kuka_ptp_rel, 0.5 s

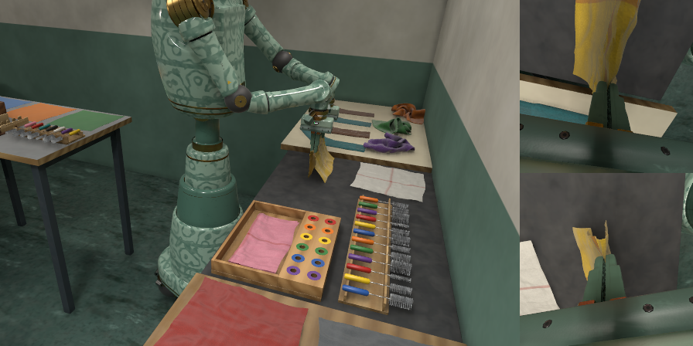R joints 25 -7 -25 75 142 123 78, 441 -68 118, 0 0 -100, -100 8 0, 2. L joints 42 16 -59 74 75 -106 -15, 455 112 114, 0 0 -100, -100 8 0, 2. Torso joints 500. Base. Camera 513 -1419 646, -18 88 -43, 97 22 5

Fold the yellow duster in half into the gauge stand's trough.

R: PTP_REL {A1 4.54, A2 4.15, A3 -5.31, A4 8.72, A5 -3.74, A6 17.93, A7 -5.75}
R: GRIP(0.7)
L: PTP_REL {A1 3.84, A2 2.73, A3 0.87, A4 9.37, A5 10.65, A6 -12.17, A7 10.57}
L: GRIP(1.2)
